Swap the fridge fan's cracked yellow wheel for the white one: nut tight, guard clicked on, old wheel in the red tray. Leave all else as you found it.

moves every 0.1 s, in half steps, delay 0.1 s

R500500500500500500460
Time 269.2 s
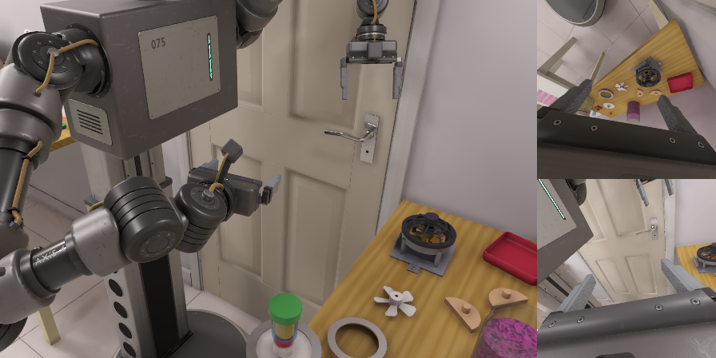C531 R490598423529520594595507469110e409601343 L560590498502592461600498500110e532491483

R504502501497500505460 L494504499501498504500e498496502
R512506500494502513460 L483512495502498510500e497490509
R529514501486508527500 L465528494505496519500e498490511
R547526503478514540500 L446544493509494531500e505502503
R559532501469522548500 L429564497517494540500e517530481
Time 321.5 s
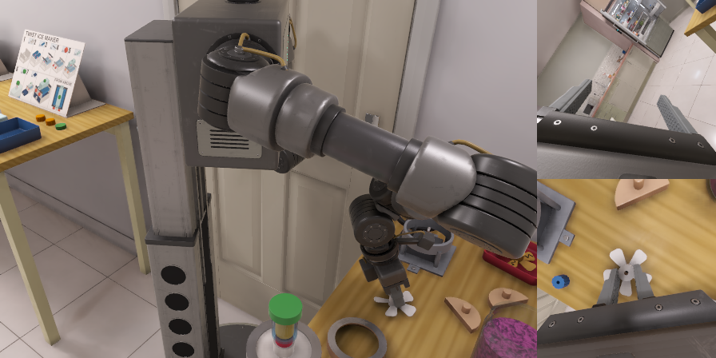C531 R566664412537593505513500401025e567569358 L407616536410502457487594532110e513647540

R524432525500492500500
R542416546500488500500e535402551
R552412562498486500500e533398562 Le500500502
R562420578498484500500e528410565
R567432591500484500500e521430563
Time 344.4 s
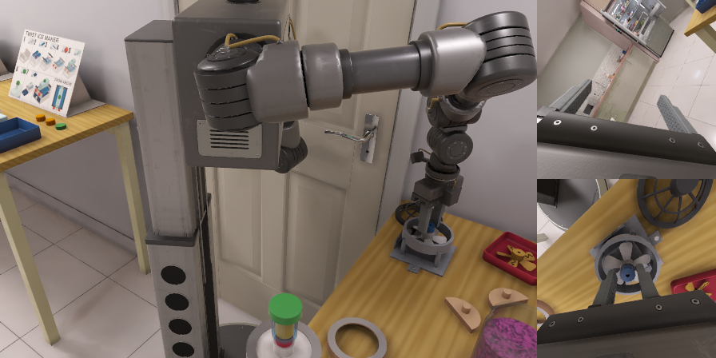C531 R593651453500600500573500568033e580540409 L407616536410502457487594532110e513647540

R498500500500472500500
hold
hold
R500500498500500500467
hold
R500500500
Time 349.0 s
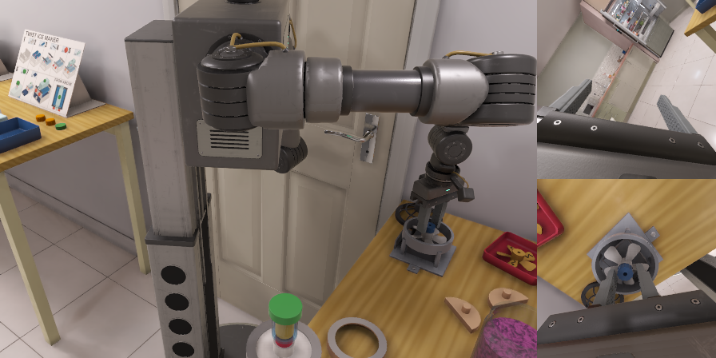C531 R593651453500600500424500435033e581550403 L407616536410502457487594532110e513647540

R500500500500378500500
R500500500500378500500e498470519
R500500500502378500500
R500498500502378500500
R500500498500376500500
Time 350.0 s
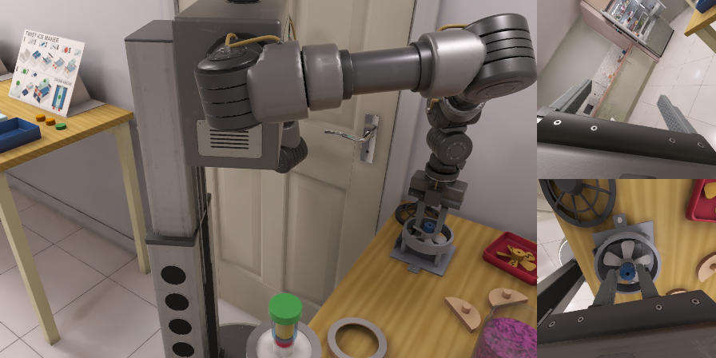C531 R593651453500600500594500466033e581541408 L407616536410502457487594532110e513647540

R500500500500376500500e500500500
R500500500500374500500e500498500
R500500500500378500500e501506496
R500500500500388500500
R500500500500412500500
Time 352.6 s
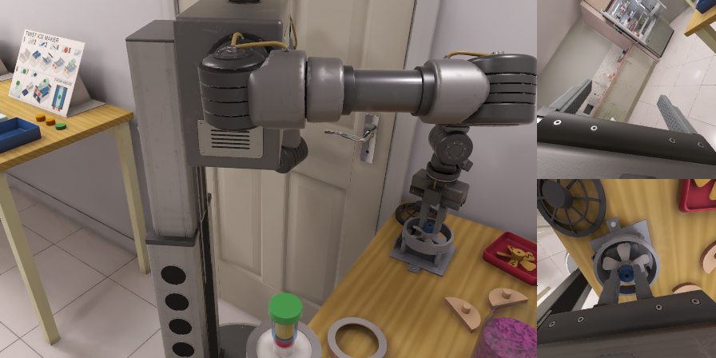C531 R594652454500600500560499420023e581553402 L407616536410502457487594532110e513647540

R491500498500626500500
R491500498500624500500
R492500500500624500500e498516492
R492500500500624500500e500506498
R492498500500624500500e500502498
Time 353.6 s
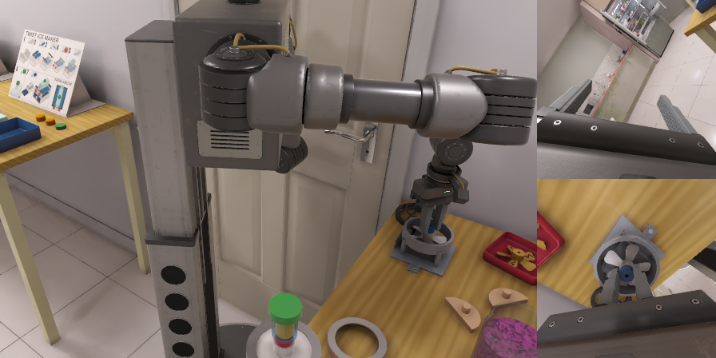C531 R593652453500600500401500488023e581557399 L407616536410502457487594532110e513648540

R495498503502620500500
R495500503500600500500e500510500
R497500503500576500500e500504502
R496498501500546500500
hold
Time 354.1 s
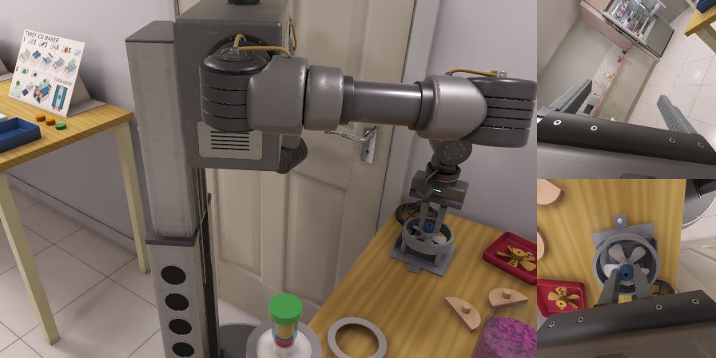C531 R593652453500600500417500555023e581558399 L407616536410502457487594532110e513647540

hold
hold
R494498499500508502510
hold
hold
hold
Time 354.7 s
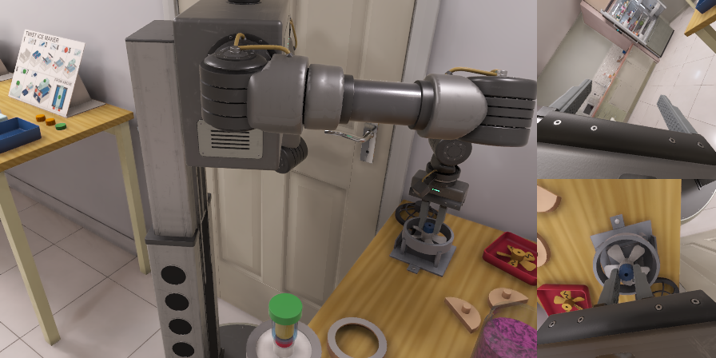C531 R593652453500600500418500558032e581558399 L407616536410502457487594532110e513647540

R500500500
hold
R502502501500486500500
R500500500500460500500
R498498500500428500500e502478510
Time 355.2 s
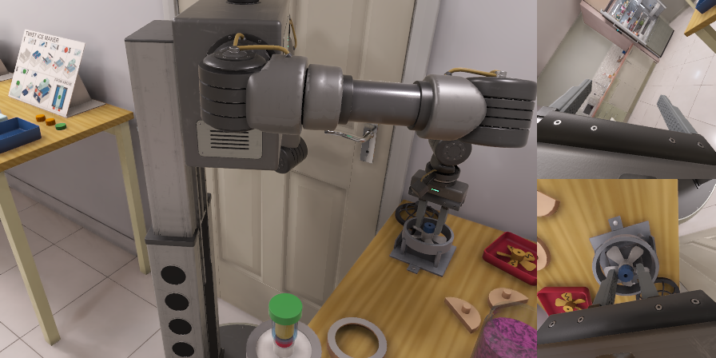C531 R593652453500600500416500554033e581558399 L407616536410502457487594532110e513647540

R498498500500400500500
R500500500500384500500
R500502500500378500500
R500500500500376500500e501470512
R500498500500376500500
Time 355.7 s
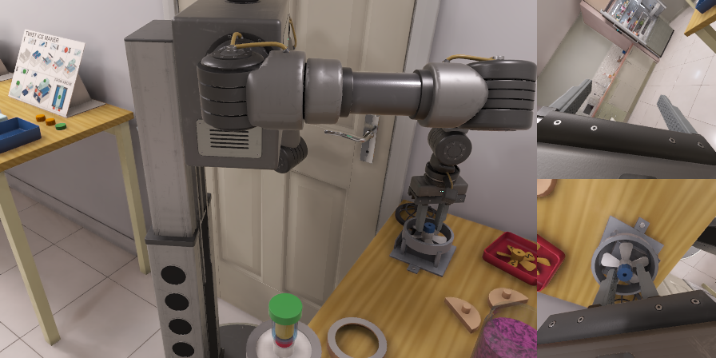C531 R593652453500600500405500470033e581551402 L407616536410502457487594531110e513647540

R500498500500376500500e499464515
R500498500500378500500
R500500500500386500500
R500500500502396500500e498476517
R500500500500416500500
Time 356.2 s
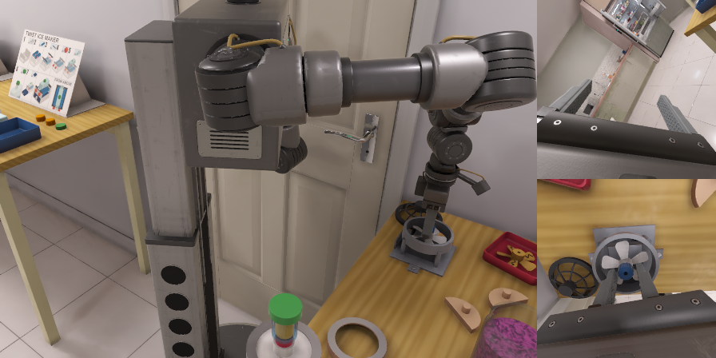C531 R593652453500600500475500403033e581544406 L407616536410502457487594532110e513647540

R500498498500438500500
R500500500500462500500
R500500500
hold
hold
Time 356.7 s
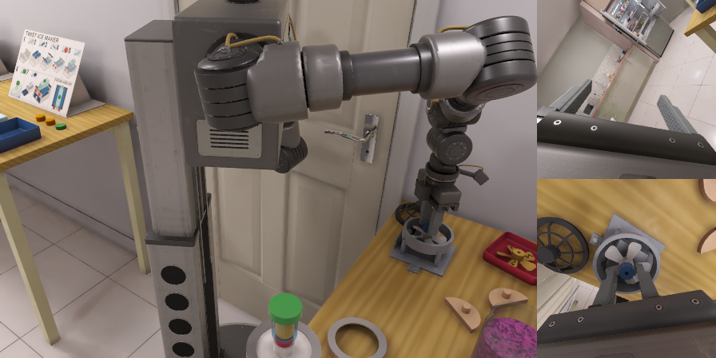C531 R593652453500600500515500401033e581542408 L407616536410502457487594532110e513647540

R500500500500500500467
hold
hold
hold
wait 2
R500500500500528500500
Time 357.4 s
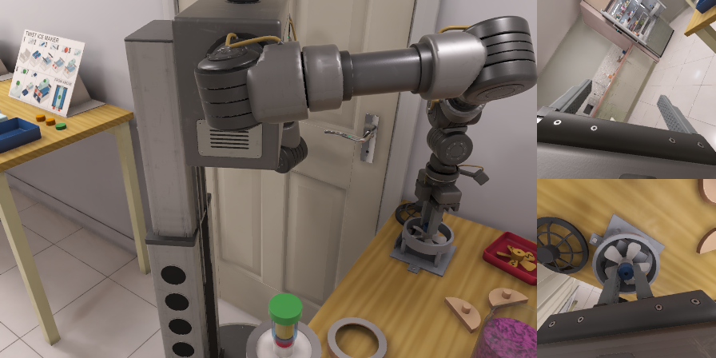C531 R593652453500600500515500401023e581542408 L407616536410502457487594532110e513647540

R498500500500558500500
R498500500500592500500
R500500500500614500500e502524483
R500500500500626500500
R500500498500628500500
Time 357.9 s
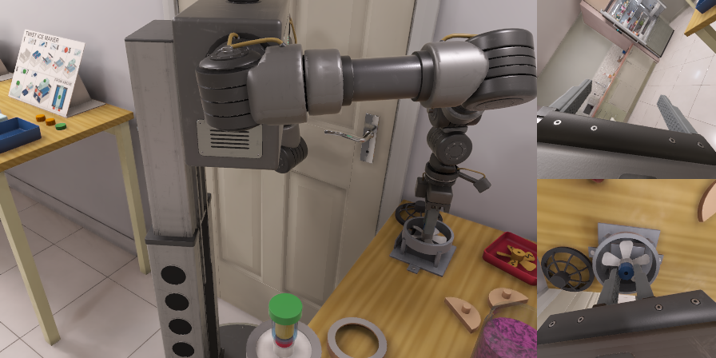C531 R593652454500600500456500410023e581547405 L407616536410502457487594532110e513647540

R500500498500630500500e502528481
R501500496500628500500
R501500494500616500500
R498502492500600500500
R498502492500576500500
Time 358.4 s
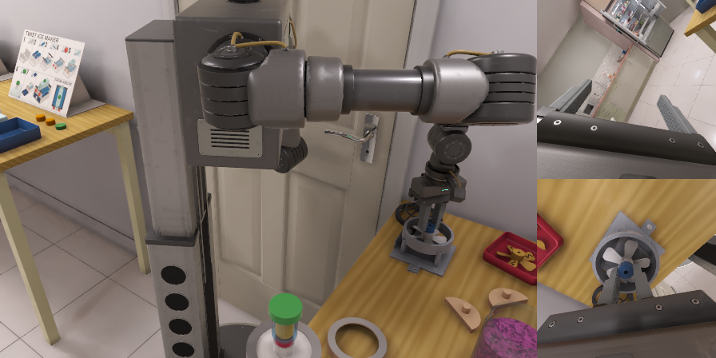C531 R593652454500600500401500487024e581553401 L407616536410502457487594531110e513647540

R494502493500558500500
R495502495500534502500
R495502495499516502500
hold
hold
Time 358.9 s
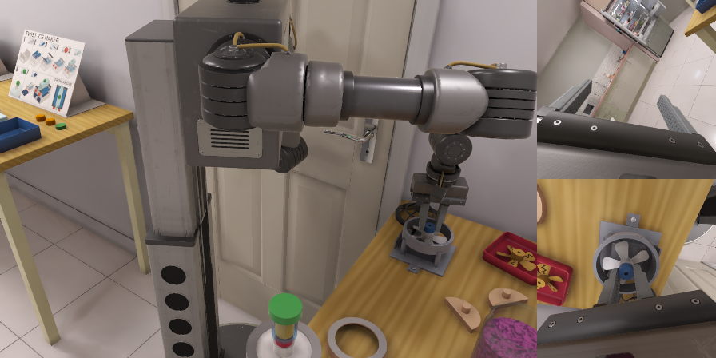C531 R593652454501600501402500519024e581556400 L407616536410502457487594532110e513647540

R495502495499504502524
hold
hold
R498500500500500500500
hold
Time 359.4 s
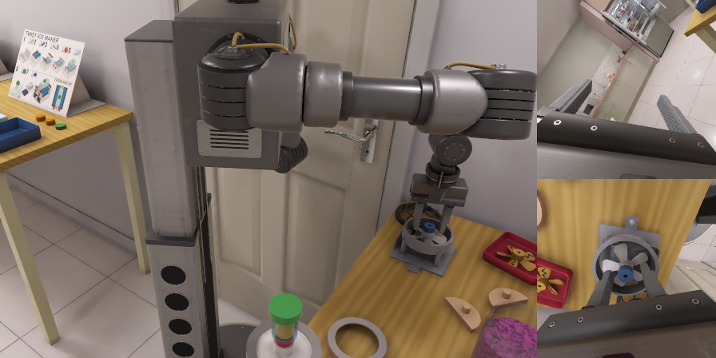C531 R593652453500600500402500521048e581556400 L407616536410502457487594532110e513647540

hold
hold
hold
R500488500
R500476500500498500500
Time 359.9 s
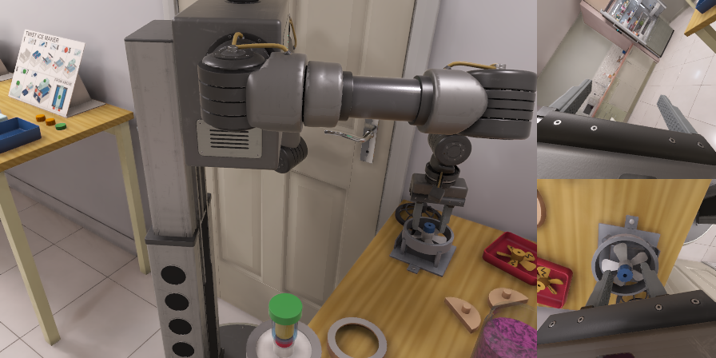C531 R593651453500600500402500520048e581555400 L407616536410502457487594532110e513647540

R501470506501486498500e500470500
R503472512503466497500e500466502
R507470529504440493500
R512470542506418490500
R515472556507406486500
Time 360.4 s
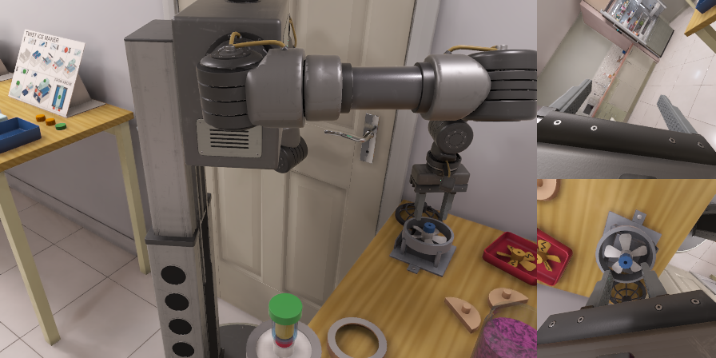C531 R594644458503600504401504484048e581548402 L407616536410502457487594532110e513647539

R518476559507402484500
R514482560504400481500e497470540
R513486556501402479500e496470536
R512492553499400478500e495474540
R512496551499402478500e496480534
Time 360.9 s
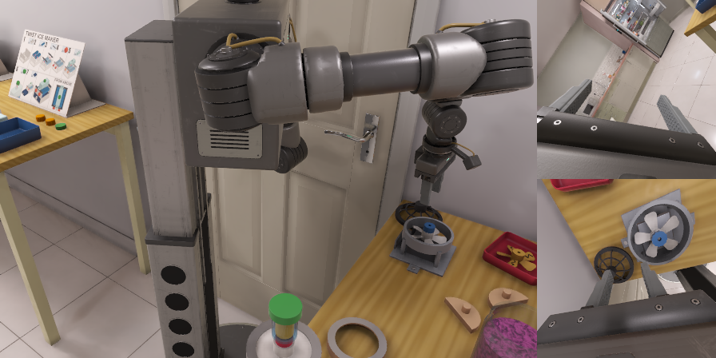C531 R598640472512598513448517416048e581541411 L407616536410502457487594532110e513647540

R511502549498402476500
R511506545496402472500
R507512539493402471500
R507516537493404469500
R506518535493406469500e501516512
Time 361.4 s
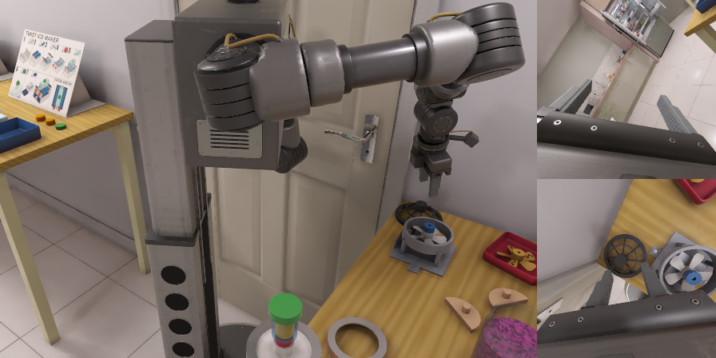C531 R600642483520596522531515406048e580539418 L407616536410502457487594532110e513647540

R505520532491412469500e504534501
R504516526492432473500e504532499
R504512516493456481500e502524501
R502504510498476490500e501512498
hold
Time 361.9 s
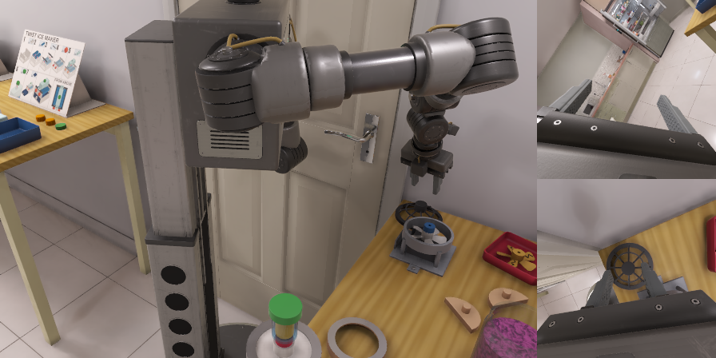C531 R601645489525593528574500433048e580545419 L407616536410502457487594532110e513647540

hold
hold
hold
R500510498
R498520499
R498540499
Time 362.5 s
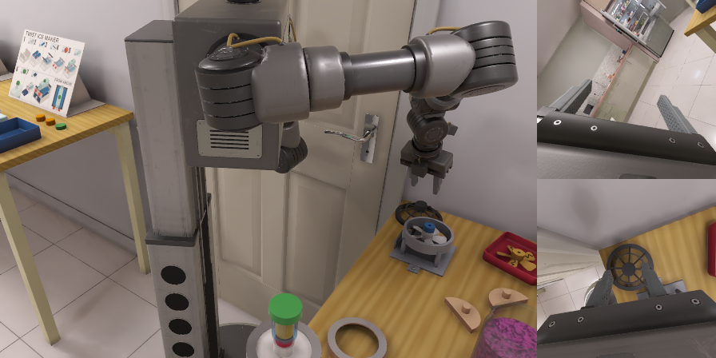C531 R601647489525593528575500434048e580546419 L407616536410502457487594532110e513647540

R500552500e504554501
R500556500e503564493
R500548500e501554494
R500534498
R500522500
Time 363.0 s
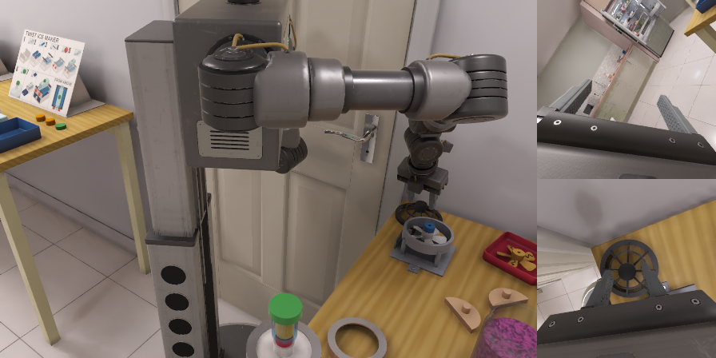C531 R601658489525593528575500434048e581558418 L407616536410502457487594532110e513647540

R498512500
hold
hold
R500500498500500500460
R500500498500500500460
R500500500500500500460
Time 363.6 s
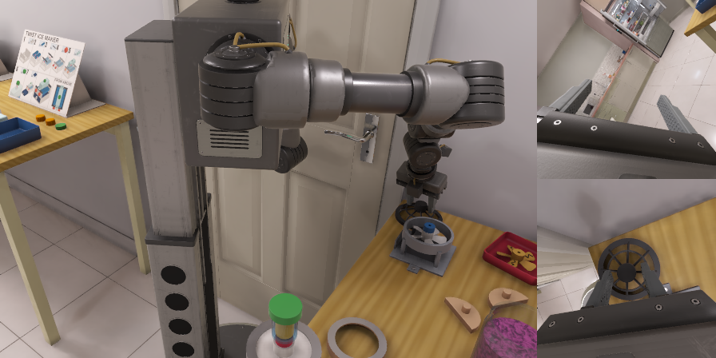C531 R601660489525593528575500434036e581559419 L407616536410502457487594532110e513647540

R500500500500500500471
hold
hold
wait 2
R500488500
R500474500
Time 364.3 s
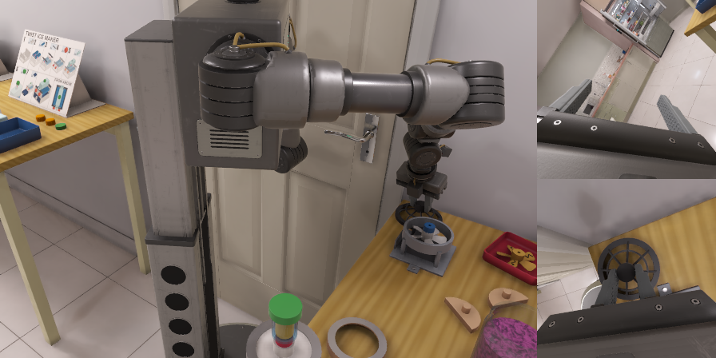C531 R601660489525593528575500434028e581559419 L407616536410502457487594532110e513647540

R500456502500502500500
R497446505500504500500
R489434515500510500500
R480426519500518500500
R474418504498526500500
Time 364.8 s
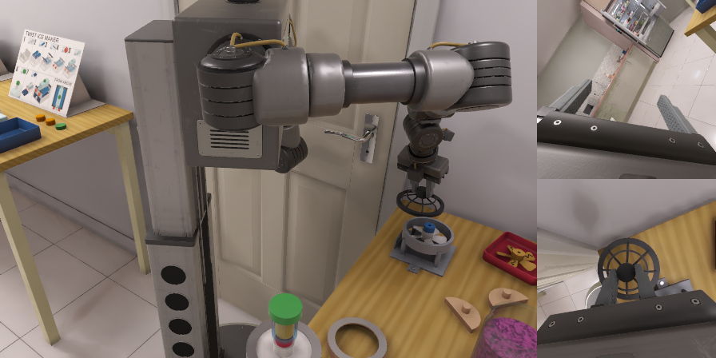C531 R599646491527593527570500429028e580549420 L407616536410502457487594532110e513647540

R471416474498530500500
R476430432500530500500e497434460
R482454395500528500500
R491482377500524500500
R495504374500520502500
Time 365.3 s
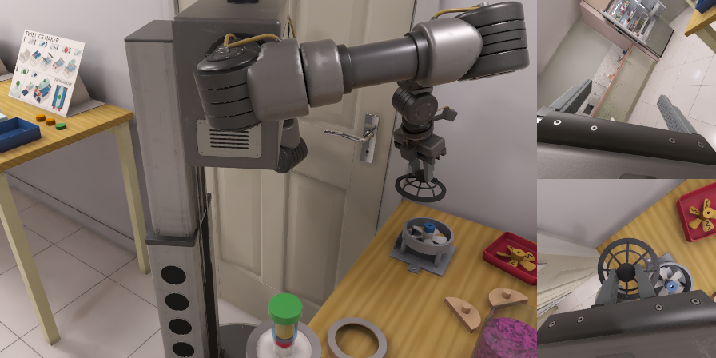C531 R594631474533593519552500414028e580536408 L407616536410502457487594532110e513647540

R498522385500518502500
R498532406498514500500
R497532437498510500500
R498526464498506500500
R499514486
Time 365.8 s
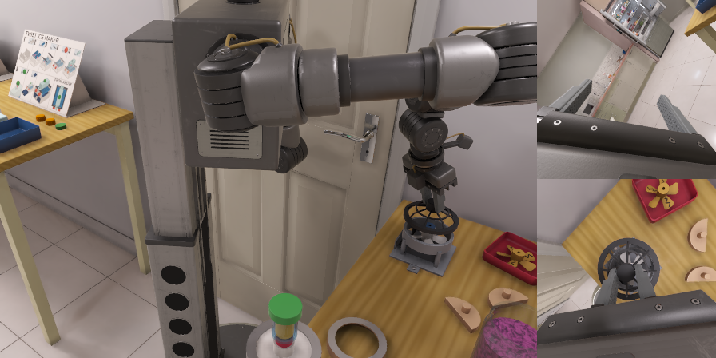C531 R593638454534593516542500409028e579541392 L407616536410502457487594532110e513647540

R499504496
hold
hold
R500510500e501502504
R500522500
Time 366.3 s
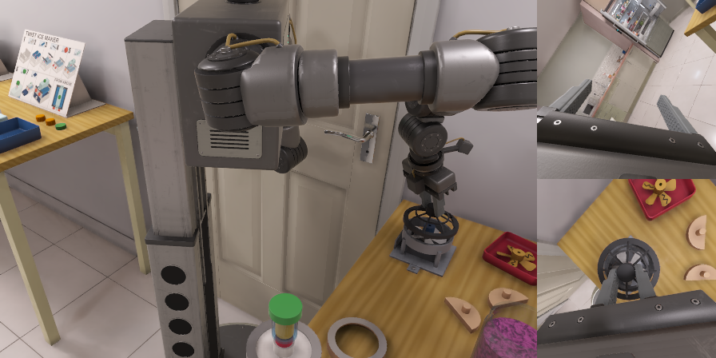C531 R593639453534593515542500409028e580541392 L407616536410502457487594532110e513647540

R500530500
R500530500
R500526500
R500520500
R500516500
